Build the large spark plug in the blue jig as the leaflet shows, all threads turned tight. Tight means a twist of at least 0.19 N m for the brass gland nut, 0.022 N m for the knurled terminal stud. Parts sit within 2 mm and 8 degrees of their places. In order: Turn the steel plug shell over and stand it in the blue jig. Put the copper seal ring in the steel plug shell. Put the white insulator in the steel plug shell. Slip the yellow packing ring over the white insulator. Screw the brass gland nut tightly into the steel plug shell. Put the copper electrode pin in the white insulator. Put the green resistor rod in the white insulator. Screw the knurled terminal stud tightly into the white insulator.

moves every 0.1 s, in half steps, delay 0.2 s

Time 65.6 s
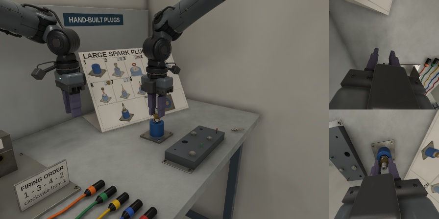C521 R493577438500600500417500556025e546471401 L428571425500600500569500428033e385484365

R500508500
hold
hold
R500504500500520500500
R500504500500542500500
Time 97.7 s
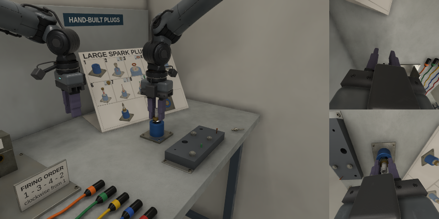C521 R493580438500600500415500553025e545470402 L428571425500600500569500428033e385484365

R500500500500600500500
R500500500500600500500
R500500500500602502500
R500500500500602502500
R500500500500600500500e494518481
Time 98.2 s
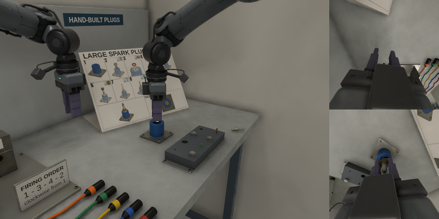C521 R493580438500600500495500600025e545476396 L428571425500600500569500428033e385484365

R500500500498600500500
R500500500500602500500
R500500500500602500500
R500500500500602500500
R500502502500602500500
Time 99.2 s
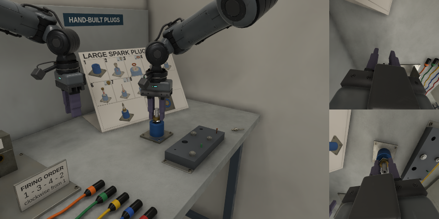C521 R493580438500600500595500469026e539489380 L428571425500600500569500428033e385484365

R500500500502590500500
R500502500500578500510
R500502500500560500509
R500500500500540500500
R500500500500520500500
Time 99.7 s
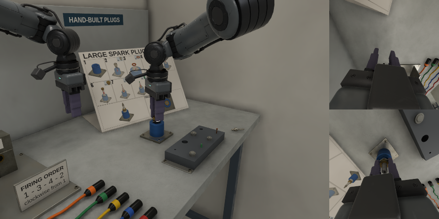C521 R493580438500600499540499408025e533495371 L428571425500600500569500428033e385484365

hold
hold
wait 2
R500494500
R500484500
R498474500
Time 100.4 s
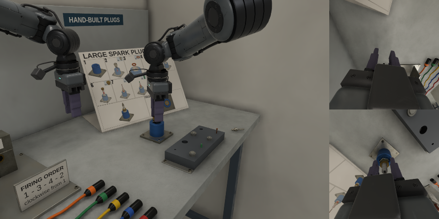C521 R493579438500600499528499404035e531496368 L428571425500600500569500428033e385484365

R498464500
R506458499500498500500
R516456498500494500482e475510477
R533468496500488498500e485508478
R549484492500482498500e499506480
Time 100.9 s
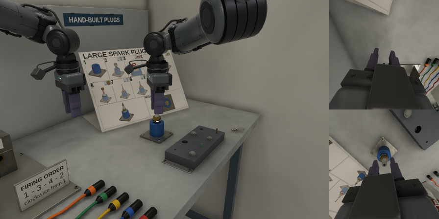C521 R494571438500600500529500404035e528497365 L428571425500600500569500428033e385484365

R570502491500474500500e520502482
R580514488500468500500
R588520489500466500500
R590522490498464500500
R590522488500464500500
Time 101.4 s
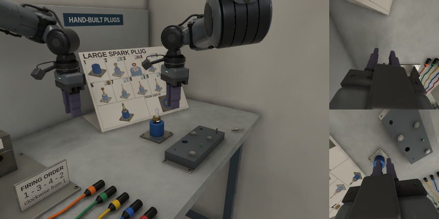C521 R509568436500600500547500412017e531498360 L428571425500600500569500428033e385484365

R588524487500466500500
R586526487500468500500
R578524492500470500500
R562524492500476500500
R543524496500482500500
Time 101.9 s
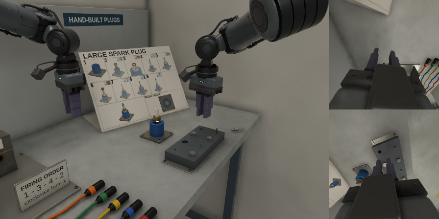C521 R534575432500600500574500432017e551493358 L428571425500600500569500428033e385484365

R523520495500490500500
R510514499
hold
R500502500
R500500500500500500500
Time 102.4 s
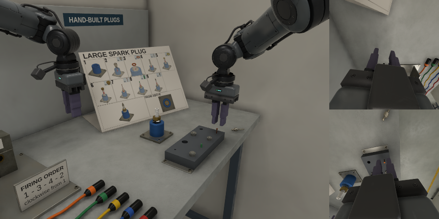C521 R544581431500600500583500444017e558490358 L428571425500600500569500428033e385484365

hold
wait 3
R498504500
R498508500
R498514500
R500518500
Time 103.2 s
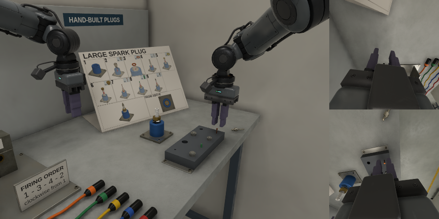C521 R544582431500600500583500444017e558490358 L428571425500600500569500428033e385484365

R498514500
R500510500
hold
hold
hold
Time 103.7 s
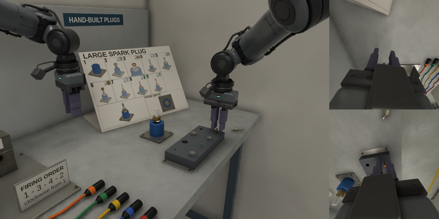C521 R544585431500600500583500444017e557490359 L428571425500600500569500428033e385484365

R500500500500500500483
hold
hold
hold
hold
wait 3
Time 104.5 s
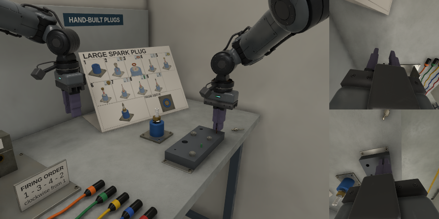C521 R544585431500600500583500444004e557490359 L428571425500600500569500428033e385484365

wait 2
R498496500
R500492500
R500486500
R500480500
R496474499
R490472501
R477472503
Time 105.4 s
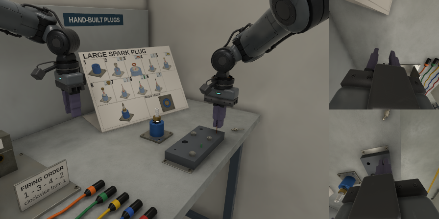C521 R544581431500600500583500444004e557490358 L428571425500600500569500428033e385484365

R461470507e485506510
R440468510
R426468513
R416470513498500502500
R413470515
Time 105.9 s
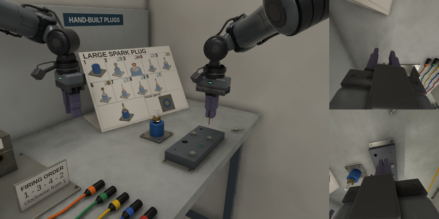C521 R535574432500600500583500444004e554492360 L429571425500600500569500428033e385484365

R417472515
R421472516e402520511
R424474514e374522494
R418478510498500502500e386514489
R430482509498500500500e426504492
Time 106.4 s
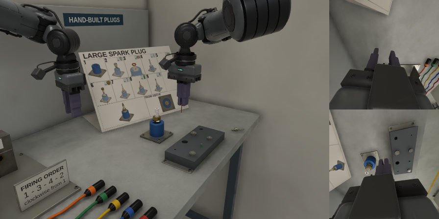C521 R512565437499600499583500444004e535496366 L429571425500600500569500428033e385484365

R446488509e460500497
R463496505e482500498
R479502503e496500498
R492504501e502500498
R498502500e502500498
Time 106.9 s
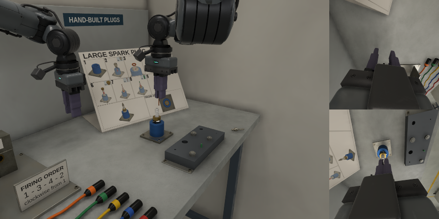C521 R495561439499600498583500444004e516498364 L428571425500600500569500428033e385484365

Re500498498
hold
hold
hold
hold
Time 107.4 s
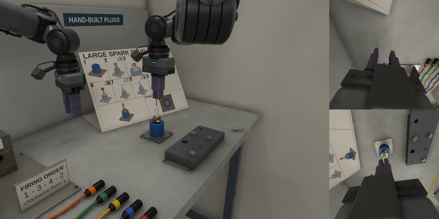C521 R494562439499600498583500444004e516498364 L428571425500600500569500428033e385484365

hold
R500502500498500502500
R500504500493500505500
R500506502493500505500e481498504
R500508500493500505500
R500510498
R500510500
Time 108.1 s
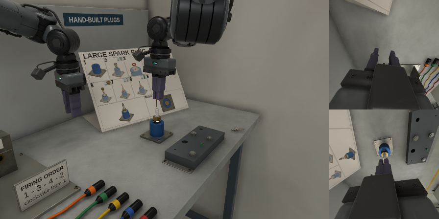C521 R494563440496600494583500444004e514498365 L428571425500600500569500428033e385484365

R502508500
R500510498
R500510500
R500510500
R500510500
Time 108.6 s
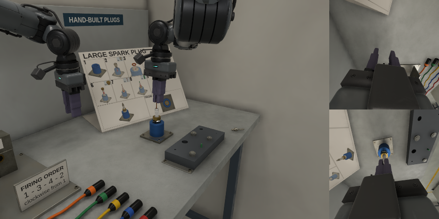C521 R494566439495600493583500444004e516498366 L428571425500600500569500428033e385484365

R500510500
R500510500
R500510500
R500510500
R500508500
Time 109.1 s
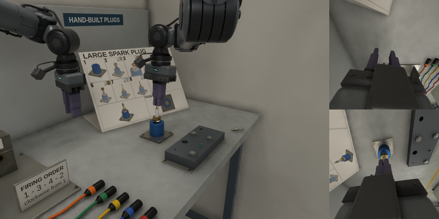C521 R494568439495600493583500444004e519498366 L428571425500600500569500428033e385484365

R500506500
R500506500
hold
hold
R498500500500500500513
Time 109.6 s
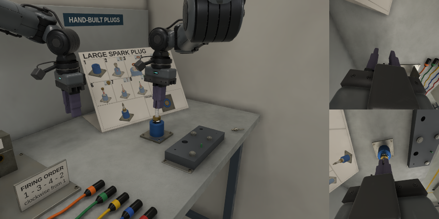C521 R494570439495600493583500444004e520498366 L428571425500600500569500428033e385484365

hold
hold
hold
hold
hold
R504496497500498500500
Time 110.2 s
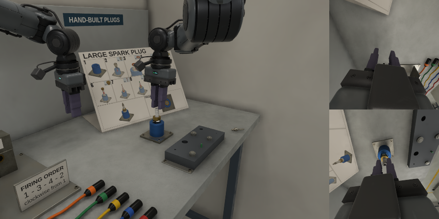C521 R494570439495600493583500444017e520498366 L428571425500600500569500428033e385484365

R509494491500496500500
R523496479502490500500
R537502466504484499500
R553510450504476499500
R564518440504470499500
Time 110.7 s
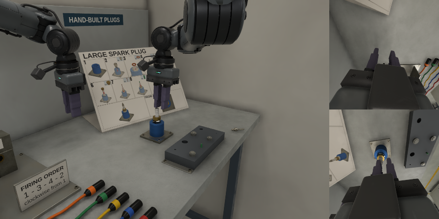C521 R497569436495600494586501448017e520498364 L428571425500600500569500428033e385484365

R573524433504468497500
R576526429504466497500
R573528433504468499500
R566530440504470499500
R551530452504476499500
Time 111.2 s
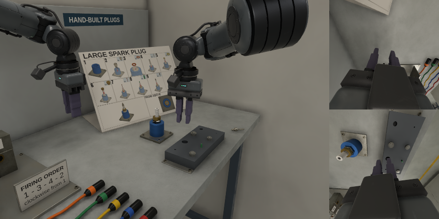C521 R516575419499600497597500476017e537499348 L428571425500600500569500428033e385484365

R537526464504484501500
R521520481502490500500
R509516493
hold
R500502498
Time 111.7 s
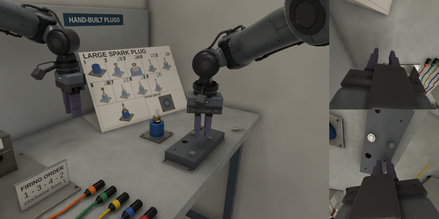C521 R527582409500600500600500493017e555493338 L428571425500600500569500428033e385484365

hold
hold
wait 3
R500504500
R500510500
R500516500
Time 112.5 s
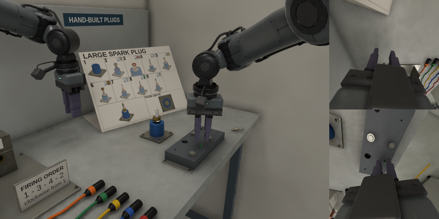C521 R527583408500600500600500493017e555493337 L428571425500600500569500428033e385484365

R500518500
R500514502
R500510502
hold
hold
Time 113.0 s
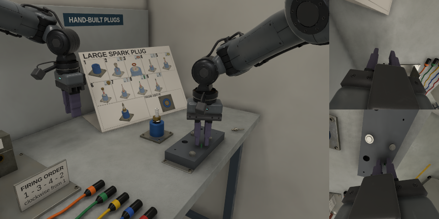C521 R527587409500600500600500493017e556493339 L428571425500600500569500428033e385484365

R500500500500500500483
hold
hold
hold
hold
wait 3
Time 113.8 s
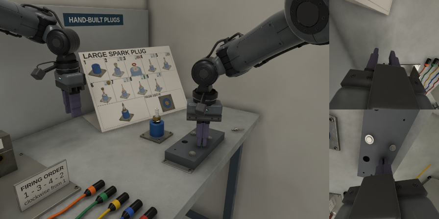C521 R527587408500600500600500493004e556493339 L428571425500600500569500428033e385484365

R500498500
R500494500
R500488500
R500482500e504496499
R496478503500502500500
R491476509500504500500
R475472521500510500500
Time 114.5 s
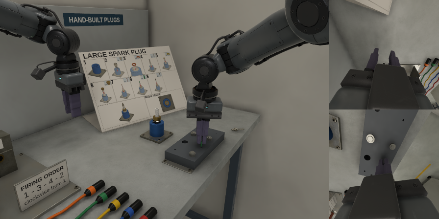C521 R527585409500600500600500493004e556493338 L428571425500600500569500428033e385484365

R463468536500516500500
R447466550500524500500
R438464558500528500500
R431462564498530500500
R431462566498532500500
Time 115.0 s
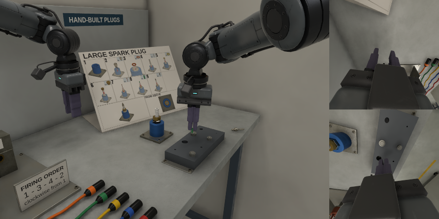C521 R519576416500600501598500480004e546497342 L429571425500600500569500428033e385484365

R431464564500530500500
R436468560500528498500
R449478550500524498500
R461486537502518500500
R475496523502512500500
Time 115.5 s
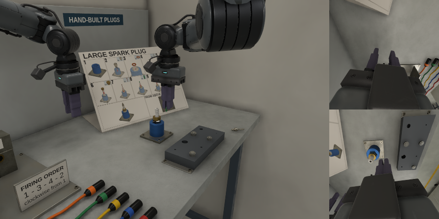C521 R500567434500600500588500453004e523500356 L428571425500600500569500428033e385484365

R486502512500506500500
hold
R500502500
hold
hold
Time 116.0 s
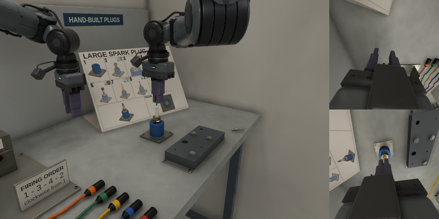C521 R494565440500600500583500444004e521499362 L428571425500600500569500428033e385484365

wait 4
R500504500
R500506500
R502508500
R502510500
R500510500
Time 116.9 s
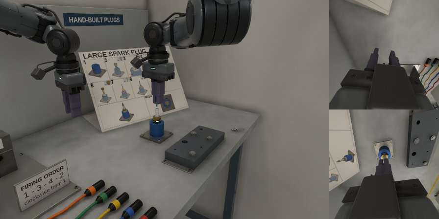C521 R494566440500600500583500444004e522499362 L428571425500600500569500428033e385484365

R500510500
R500510500
R500510500
R500506500
R500504500
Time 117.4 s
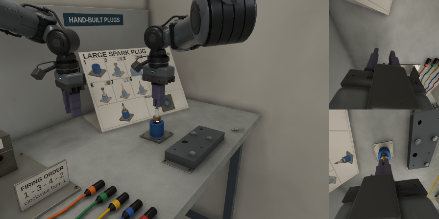C521 R494569440500600500583500444004e524498363 L428571425500600500569500428033e385484365

hold
hold
hold
R500500500500500500513
hold
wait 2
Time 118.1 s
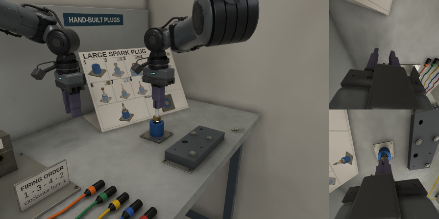C521 R494570440500600500583500444004e525498363 L428571425500600500569500428033e385484365

hold
hold
hold
hold
R502496500
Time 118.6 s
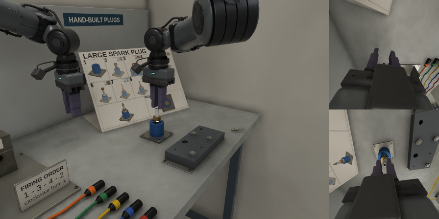C521 R494570440500600500583500444017e525498363 L428571425500600500569500428033e385484365

R504492501500496500508
R510492501498490500500
R518494502494484497500
R526496503493478495500
R532502502493472495500
R536508501491468495500
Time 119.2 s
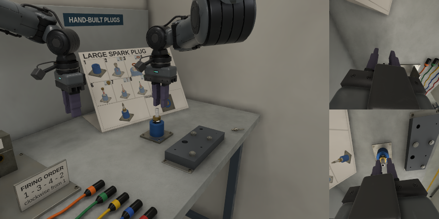C521 R497568440501600498587498450025e524498364 L428571425500600500569500428033e385484365

R540508503489468493500e515488536
R540508505491468493500e519486539
R540510505491466493500e522486533
R538510503489466494500
R538510503489466494500
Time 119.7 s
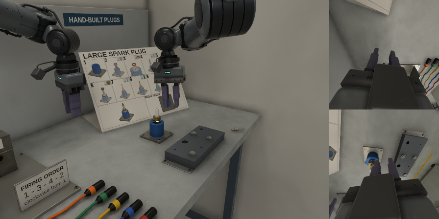C521 R507570441508599491597490478025e527495372 L428571425500600500569500428033e385484365

R538510505491466493500
R540510503491466493500
R540508505489466494500
R538508505489466494500
R540508505491468493500
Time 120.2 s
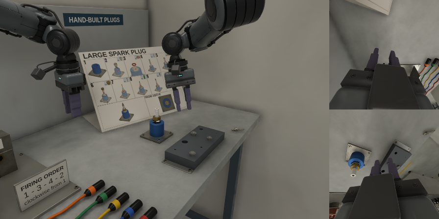C521 R517573442519597486598483512025e533491379 L428571425500600500569500428033e385484365

R540510505491468493500
R540510505491466495500
R539508507491466495500
R540510505491466493500
R538510505491468493500
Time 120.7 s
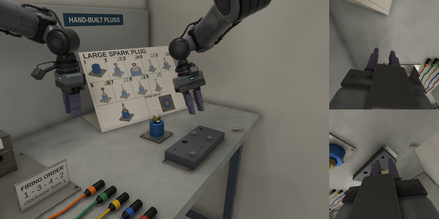C521 R528575443529594484587480544025e538486386 L428571425500600500569500428033e385484365

R538508505489468494500
R539508507489466494500
R539508509491466495500
R537510507491466495500
R537508507491466493500
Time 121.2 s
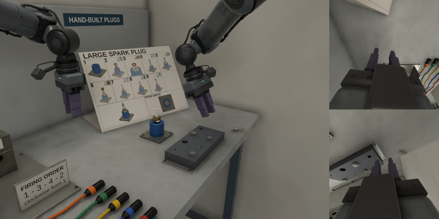C521 R541578445541590486565482574025e543482390 L428571425500600500569500428033e385484365

R537508507491466493500
R539510507491466495500
R539510507491468495500
R537508507491468493500
R537508507491466493500
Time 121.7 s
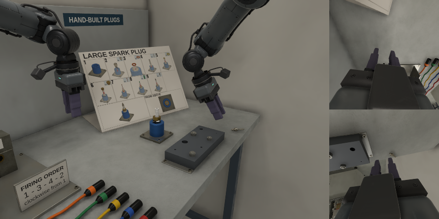C521 R551581447549587493536487592025e547479392 L428571425500600500569500428033e385484365

R537510507491466495500
R537510509491468495500
R535510509491468495500
R531514508491470495500
R526518505495478495500
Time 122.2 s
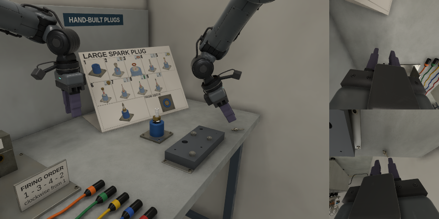C521 R561583449555584501508494600025e551477392 L429571425500600500569500428033e385484365

R516518504496484498500
R508514503498490500500
R504512502500496500500
hold
hold
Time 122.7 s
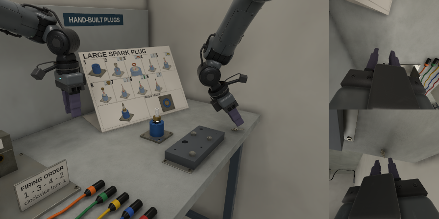C521 R567588450557582507488500599025e551476393 L428571425500600500569500428033e385484365

hold
hold
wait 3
R500506498
R500512498500502500500
R498518498
